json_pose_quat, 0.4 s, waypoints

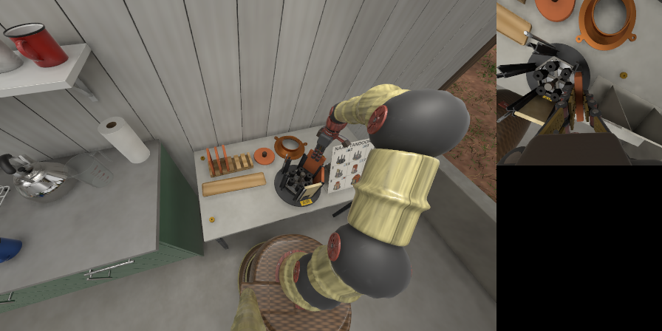R 569 -156 219, -1 -1 -100, 73 -68 0, 14. Base. Camera 48 192 924, 54 2 -84, 3 -100 0
{"arm": {"position": [0.569, -0.156, 0.219], "rotation": [0.002, 0.917, 0.399, -0.005], "gripper": 0.014}, "base": [0.000, 0.000, 0.000]}

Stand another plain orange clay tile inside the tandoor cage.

{"arm": {"position": [0.569, -0.156, 0.164], "rotation": [0.001, 0.917, 0.399, -0.005], "gripper": 0.007}}
